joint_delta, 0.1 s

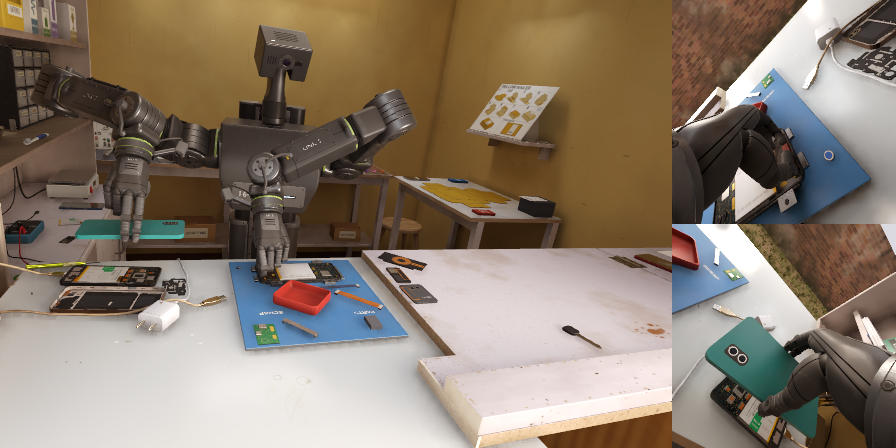R joints 135 58 -124 116 81 -62 50, 519 -239 102, 2 -8 -100, 99 14 1, 72, tips 13 -2 105, 20 82 105, 5 82 105, -9 36 47, -19 35 43. L joints 121 10 -120 109 75 -68 111, 493 -16 11, -1 0 -100, -99 -15 1, 3, tips 14 -27 90, 15 -50 92, 5 -37 60, -8 -34 54, -18 -33 48. Torso joints 666. Base. Camera 1260 -37 375, -93 19 -31, 16 98 12

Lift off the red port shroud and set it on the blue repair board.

R500500500500500500500485t501535498i499483501m500484499r500500500l501499500 L500500500500499500501497t503482489i503516489m500500497r500500498l501499498 B500500500
